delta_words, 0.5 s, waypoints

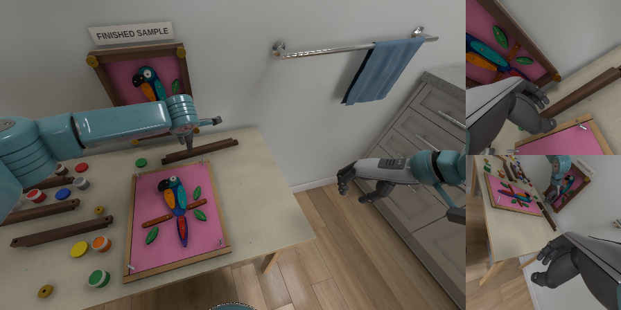R 294 409 236, 0 100 0, -76 0 65, 27, tips 15 26 125, 24 67 126, 6 68 125. L -153 456 447, 0 100 -1, 50 -1 -87, 32, tips 15 -23 125, 24 -70 125, 7 -70 125. Base. Head 0 49. Camera 555, 0 75 66, 100 0 0

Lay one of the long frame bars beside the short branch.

R right 0 tipaway 0 open 1t500499500i500500500m500500500 L right 29 down 28 away 53 tipaway 1 cw 9 close 1t500500500i500500500m500500500 B500500500 E500500
